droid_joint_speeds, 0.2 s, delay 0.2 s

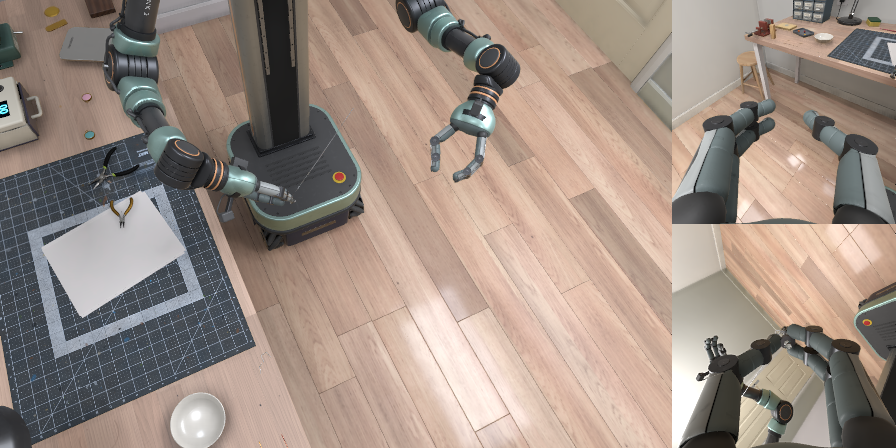R joints 2 29 104 75 -81 146, 480 -200 105, 24 73 -64, -63 -39 -67, 5, tips 0 -11 144, 12 12 146, -12 11 146. L joints 11 11 101 60 -67 35, 595 127 165, 56 -71 -43, -80 -59 -8, 31, tips 0 31 146, 12 -18 147, -12 -18 147. Torso joints 692. Camera 995 -355 1027, -40 22 -89, 42 91 4

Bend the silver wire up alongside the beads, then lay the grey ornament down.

[-0.16, -0.81, 0.09, -0.51, 0.40, 0.30, 1.00, 0.000, 0.000, 0.000, 0.000, 0.000, 0.000, 0.000, 0.000, 0.000, 0.07, -0.09, -0.59, 0.97, -0.14, -1.48, 0.88, 0.000, 0.011, -0.003, 0.000, 0.014, -0.002, 0.000, 0.014, -0.002, 0.000]
